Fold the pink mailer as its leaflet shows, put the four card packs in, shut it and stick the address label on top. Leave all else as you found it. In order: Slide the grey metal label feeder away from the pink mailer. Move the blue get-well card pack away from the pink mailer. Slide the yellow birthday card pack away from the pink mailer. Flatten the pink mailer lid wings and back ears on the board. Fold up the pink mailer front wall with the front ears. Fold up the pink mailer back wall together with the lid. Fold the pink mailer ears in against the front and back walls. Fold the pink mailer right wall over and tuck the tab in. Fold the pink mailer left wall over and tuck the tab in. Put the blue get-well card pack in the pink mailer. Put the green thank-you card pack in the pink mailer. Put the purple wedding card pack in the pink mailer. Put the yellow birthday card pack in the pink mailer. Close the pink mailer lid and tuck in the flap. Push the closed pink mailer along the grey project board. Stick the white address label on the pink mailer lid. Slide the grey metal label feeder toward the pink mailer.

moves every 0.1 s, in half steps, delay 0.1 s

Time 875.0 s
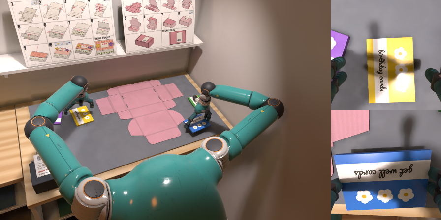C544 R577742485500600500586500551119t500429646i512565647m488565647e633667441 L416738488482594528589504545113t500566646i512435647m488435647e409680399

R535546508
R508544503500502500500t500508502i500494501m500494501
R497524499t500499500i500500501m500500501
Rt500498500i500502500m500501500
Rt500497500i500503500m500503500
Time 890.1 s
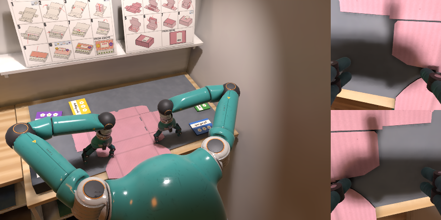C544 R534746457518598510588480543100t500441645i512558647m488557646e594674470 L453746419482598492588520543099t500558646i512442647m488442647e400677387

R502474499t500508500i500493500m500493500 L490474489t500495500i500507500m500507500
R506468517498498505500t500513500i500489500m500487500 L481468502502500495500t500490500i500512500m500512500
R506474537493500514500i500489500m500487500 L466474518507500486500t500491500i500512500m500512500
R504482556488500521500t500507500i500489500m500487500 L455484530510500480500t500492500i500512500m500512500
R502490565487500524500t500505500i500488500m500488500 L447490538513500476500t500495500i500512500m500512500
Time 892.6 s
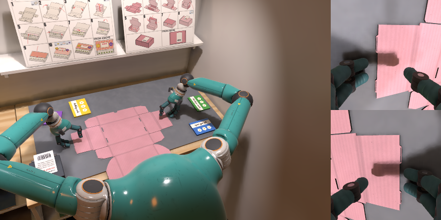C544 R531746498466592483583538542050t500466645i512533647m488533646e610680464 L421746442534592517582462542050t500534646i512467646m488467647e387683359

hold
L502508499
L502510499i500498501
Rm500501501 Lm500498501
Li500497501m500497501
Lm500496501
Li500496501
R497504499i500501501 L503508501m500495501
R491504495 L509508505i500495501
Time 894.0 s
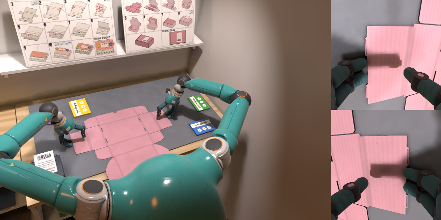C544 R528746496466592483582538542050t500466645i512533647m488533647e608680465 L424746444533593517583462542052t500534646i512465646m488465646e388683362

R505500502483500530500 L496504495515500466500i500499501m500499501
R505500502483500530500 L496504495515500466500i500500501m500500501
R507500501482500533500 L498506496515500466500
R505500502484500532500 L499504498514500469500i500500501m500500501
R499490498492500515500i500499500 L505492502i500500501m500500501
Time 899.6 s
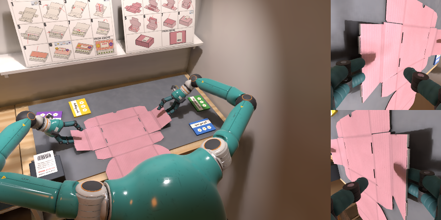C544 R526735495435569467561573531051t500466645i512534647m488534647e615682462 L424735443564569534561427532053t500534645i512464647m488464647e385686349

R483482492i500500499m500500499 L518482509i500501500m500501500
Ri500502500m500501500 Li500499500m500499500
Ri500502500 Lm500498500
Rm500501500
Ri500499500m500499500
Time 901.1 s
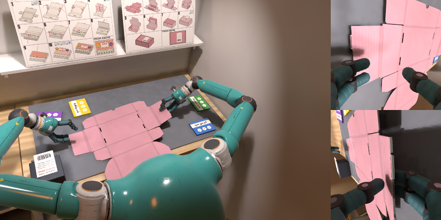C544 R525733494428559463552581527005t500490640i512512643m488512643e616685461 L418731439564569534562427530043t500531645i512470647m488470647e385684345

R504508503497500504500t500506499i500493499m500493498 L484508485512500497500t500499500i500501500m500501500
R505508502497498504500t500507498m500493498 L489510485512500497500t500494499i500505499m500505499
R505508502497500504500i500493499m500492498 L491510486510500498500t500501500i500499500m500499500
R504508503498500505500t500508497i500492498 L491510486510500498500
R503506501t500509497m500491497 L492510488512500497500t500502501
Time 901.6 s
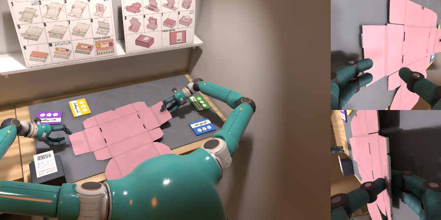C544 R526735494426554461548584525000t500493641i512508644m488509644e616687461 L414733435566563541559423523036t500527645i512474646m488474646e385684338

Rt500510496i500491497 L492510488511502495500
R504502498505500502500i500491496m500490496 L490510489511502495500
R508508494515500504500t500511495i500490496 L490510489512500497500
R512512492523500507500 L493506490508500498500
R514510493526500508500i500489495
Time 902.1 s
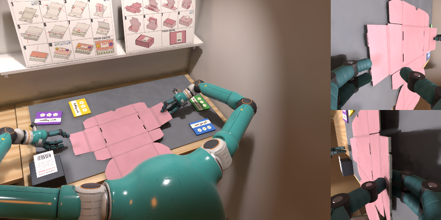C544 R527737494424554464546584529000t500493642i512508645m488508644e618687460 L412736433568556547557419515039t500529646i512472646m488472646e385684334

R511508495519500507500
R505504497508500503500
hold
hold
L504520518493502494500t500499499
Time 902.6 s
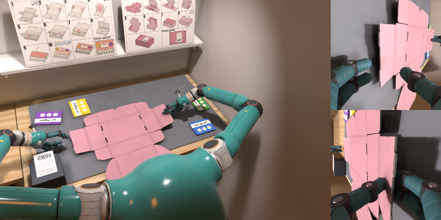C544 R529739493422555471542581540000t500494642i512509645m488507644e622685457 L412736432569555547556418513039t500529646i512472646m488472646e385684333

Ri500487494 L509540538489502490500t500495499i500503500m500503500
L520542543489502492500t500496500
L531532534t500496500i500504500m500504500
L536518525497500499500t500497500i500504500m500504500e501510526
L535510519t500496500i500504500m500504500
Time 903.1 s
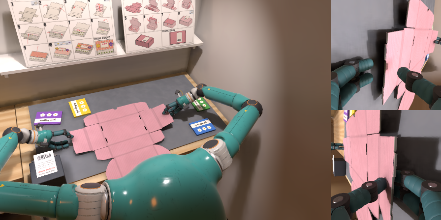C544 R529739493422555471542581540000t500494642i512509645m488507644e622685457 L416744440573554542552416518032t500525645i512475646m488476646e385693343

L527508514t500496501i500504501m500503501
L514508507t500496500i500504500m500503501
Lt500496500i500504500m500502501
L500506500t500495500i500504500m500503501
L497506499t500495500i500504500m500504500
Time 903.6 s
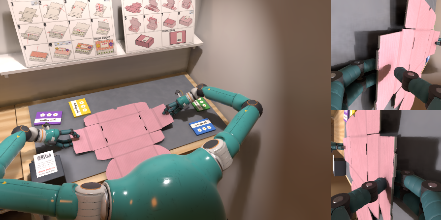C544 R529739493422555471542581540000t500494642i512509645m488507644e622685457 L421745443572555542552417519020t500520645i512481646m488484646e385693346

Rt500511495m500492497 L496504497t500495500i500504500m500504500
L496502497t500495500i500504500m500504500
L497502499t500495500i500504501m500504501
Lt500495500i500504501m500504501
Lt500495500i500504500m500505500
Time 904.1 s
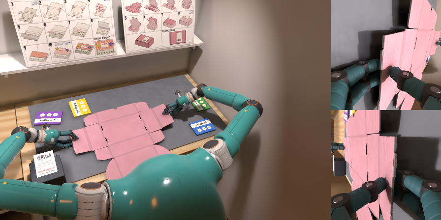C544 R529739493422555471542581540000t500494642i512509645m488508645e622685457 L420746442573555542552417519007t500512646i512487646m488490646e385694346

Lt500499500i500506500m500503500
Rt500512494i500486493m500491496 Li500506500m500501499
Lt500501499i500503500
Lt500490496i500504497m500508497
Lt500483493i500508495m500513495
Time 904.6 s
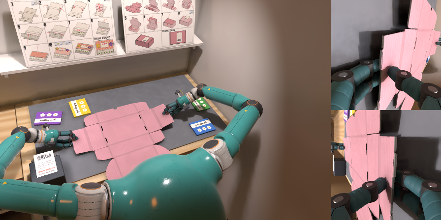C544 R529739493422555471542581540000t500494642i512509645m488508645e622685457 L420746442573554542552417519002t500511646i512492648m488491647e385694346

Lt500478490i500512493m500516493
Lt500481490i500513493
L497500499i500514493m500516492
hold
R500508504496502497500 L496500502498500501500
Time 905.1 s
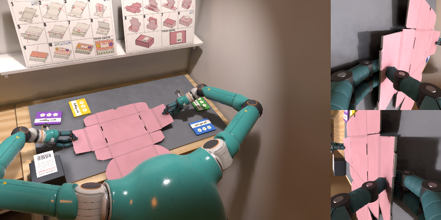C544 R529739493422555471542581540000t500494642i512509645m488508645e622685457 L421746442573554542552416518000t500508645i512492646m488492647e385694346

R499518507491502491500 L498502505494500501500
R500524509488502488500 L497502508490500502500
R501524511486502489500 L497502508490500502500
R501524511486502489500 L497502508490498502500
R500522509488502488500 L499502507490498502500
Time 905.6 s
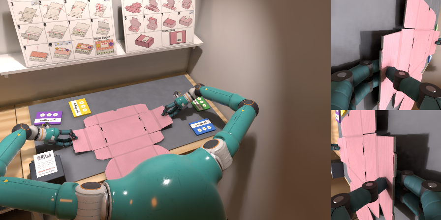C544 R528743495425558467548581532000t500494642i512509645m488508645e618688460 L420746444572557539553418523000t500508645i512492646m488492647e385694349

R495506504498502481500 L503492507488500512500
R490488498510500473500 L510482506485500525500
R486474493516500468500 L515474508483500530500
R483476492516500468500 L518478509483500530500
R491490495507500488500 L509490505493500514500
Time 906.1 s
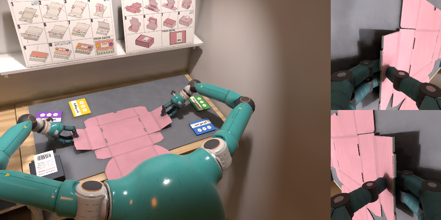C544 R527744495438572468564570532000t500494642i512509645m488509645e614685462 L421744445562572531564430532000t500507645i512492646m488493646e386688353

R503508501496500511500t500510495i500488494m500491496 L499506498505500491500
R508516503491500518500t500504498i500495498m500496499e507514497 L493516494509500482500
R506512504492500515500t500499500i500501500m500501500e502508499 L492512497508500485500
R505508502495500513500t500498500i500502500m500502500e504508498 L492510497506500489500
R505508502494500511500t500501500i500499500m500500499 L495508498506500489500
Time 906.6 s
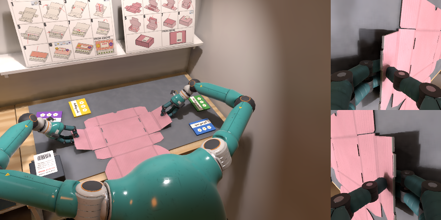C544 R527744495436570468562572531000t500494642i512510645m488509646e614685462 L421744445564570532562428532000t500507645i512493646m488493646e386689353

R505510502494500511500t500499500i500500499m500500499 L496508497506500489500
R504508503494500511500t500498500i500502500m500502500 L494510496506500489500
R505504502494500511500t500488501i500510500m500510500 L494510496506500489500
R505498502494500511500t500492502i500506501m500505501 L495510498506500489500
R518494509495500509500t500486503i500511501m500511501 L497508499505500491500
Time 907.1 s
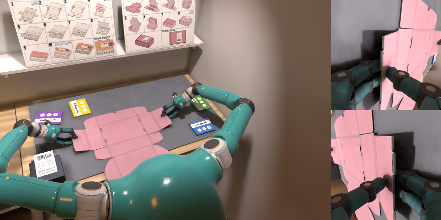C544 R528746496429561464554580527006t500490643i512513646m488513646e615689462 L420746445571561536554420527000t500507645i512493646m488493646e385694351

R534496517t500490502i500511501m500512501 L499506498504500494500
R545494521498500501500i500512501m500512501
R544494523498500501500t500498500
R521488534497502504500t500491500i500515500m500515500 L501492497504500503500
R492478548497504504500t500491500i500516499m500516499 L502478495511500506500
